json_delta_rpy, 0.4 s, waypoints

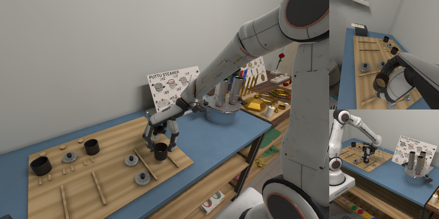R 499 51 87, -19 17 -97, 64 77 1, 52, tips 22 29 176, 33 103 178, 9 102 178, -14 58 86, -30 57 78. Base. Camera 79 341 571, 70 -51 -50, -58 -82 2

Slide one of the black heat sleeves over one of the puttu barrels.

{"arm": {"position": {"x": 0.3, "y": 0.6, "z": 10.2}, "rotation": {"roll": -0.3, "pitch": 0.5, "yaw": 0.0}, "grip": 0.28, "thumb": {"thumb_x": 1.0, "thumb_y": 11.0, "thumb_z": -1.0}, "index": {"index_x": -0.6, "index_y": -5.3, "index_z": -0.8}, "middle": {"middle_x": 0.0, "middle_y": -5.3, "middle_z": -1.2}, "ring": {"ring_x": -1.0, "ring_y": 1.2, "ring_z": -4.6}, "little": {"little_x": -0.4, "little_y": 1.5, "little_z": -4.3}}}
